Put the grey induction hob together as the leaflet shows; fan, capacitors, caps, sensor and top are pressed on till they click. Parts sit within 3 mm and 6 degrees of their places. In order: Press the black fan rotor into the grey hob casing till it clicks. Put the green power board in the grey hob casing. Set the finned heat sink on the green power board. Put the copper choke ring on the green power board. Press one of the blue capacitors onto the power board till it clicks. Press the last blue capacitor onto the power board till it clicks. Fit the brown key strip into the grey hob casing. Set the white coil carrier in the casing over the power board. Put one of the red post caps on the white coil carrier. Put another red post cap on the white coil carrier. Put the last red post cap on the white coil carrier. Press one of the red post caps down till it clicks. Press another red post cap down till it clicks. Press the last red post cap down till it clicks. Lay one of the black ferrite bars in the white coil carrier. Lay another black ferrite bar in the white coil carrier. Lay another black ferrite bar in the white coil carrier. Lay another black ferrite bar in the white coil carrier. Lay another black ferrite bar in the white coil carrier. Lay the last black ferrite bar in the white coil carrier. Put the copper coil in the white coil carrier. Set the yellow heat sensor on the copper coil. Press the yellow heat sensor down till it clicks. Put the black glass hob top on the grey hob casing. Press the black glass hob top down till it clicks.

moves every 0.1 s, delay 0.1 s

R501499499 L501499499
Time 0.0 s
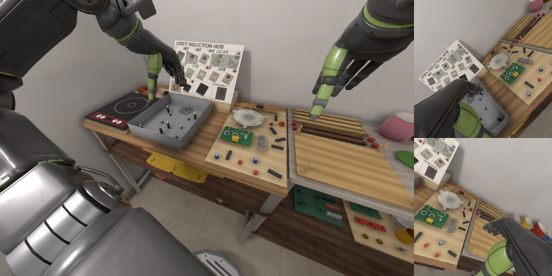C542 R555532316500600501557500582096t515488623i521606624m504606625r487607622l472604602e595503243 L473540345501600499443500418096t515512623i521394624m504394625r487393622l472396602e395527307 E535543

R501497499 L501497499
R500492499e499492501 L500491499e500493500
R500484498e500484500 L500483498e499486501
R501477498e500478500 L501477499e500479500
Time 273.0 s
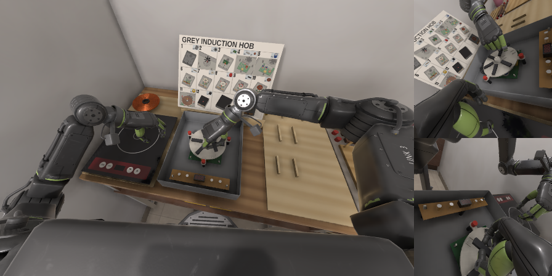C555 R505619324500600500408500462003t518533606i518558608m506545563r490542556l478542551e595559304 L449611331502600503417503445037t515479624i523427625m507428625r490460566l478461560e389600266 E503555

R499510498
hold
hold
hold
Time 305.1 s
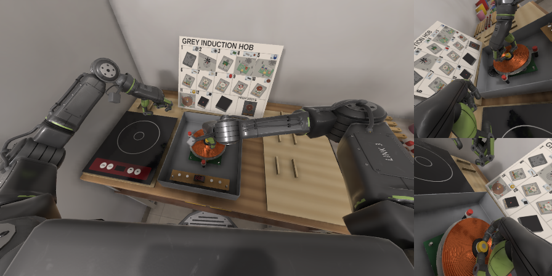C555 R502623336499600502468498595014t517526607i518565608m507545564r490543558l478541553e587562307 L450606358500600501404501472030t516484607i516422608m506457574r490460566l479461560e391579291 E503555

Ri499504500m500500506r500500504l501498505
Rt500501500m500500506r500501504l501499503
Rr500500503
R501498499m500499503r500500502l500500502
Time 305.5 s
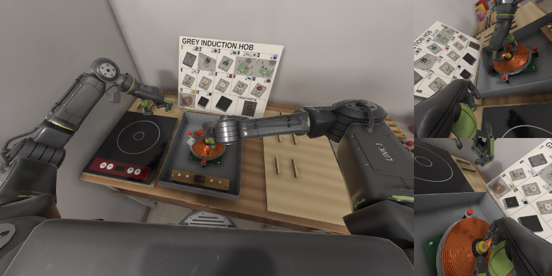C555 R502623336499600502468498595019t517523607i517570608m507544572r490542563l478540557e587562307 L450606358500600501404501472030t516484607i516422608m506457574r490460566l479461560e391579291 E503555

R501492499t500501500
R501485499r500499501
R501482499m500500501r500499501l501499501
R501483499
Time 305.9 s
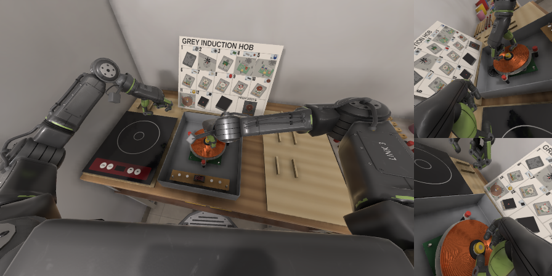C555 R502619336499600502468498595018t517523607i517570608m507543574r490541565l478540559e587560307 L450606358500600501404501472030t516484607i516422608m506457574r490460566l479461560e391579291 E503555

R501489499r500499501
R501495499
hold
hold
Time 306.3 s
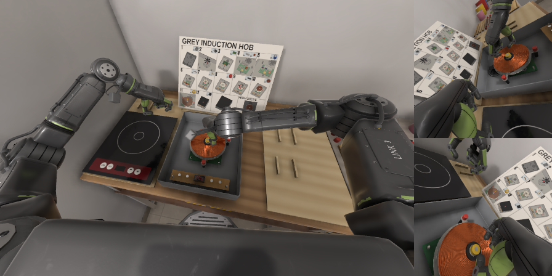C555 R502616335499600502468498595018t517524607i517570608m507544574r490540566l479539559e587559307 L450606358500600501404501472030t516484607i516422608m506456574r490460566l479461560e391579291 E503555

Rt502501500i499502501
Rt521511503i499515507m499500511r500499503l500500501
Rt541530498i501539508m498521541r499505528l500500512
Rt547548486i506559496m497570548r495541553l494515536
Rt530559471i509555484m499603520r493587541l485555541
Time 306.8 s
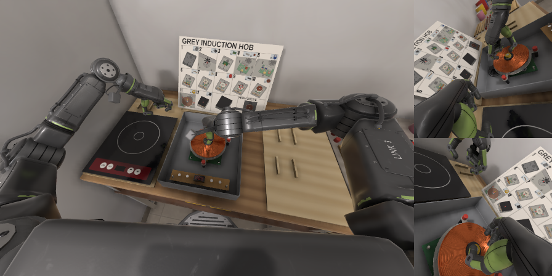C555 R502616336499600502468498595018t546540609i516596617m505549601r490539582l479538566e587559307 L450606358500600501404501472030t516484607i516422608m506457574r490460566l479461560e391579291 E503555

Rt501556467i508532484m500587492r493599505l480579516
Rt489536477i505513489r497570479l483567493
Rt494515488i502503498m500510492l494534483
Rt498497503i496484514m500486509r500502498l499510492
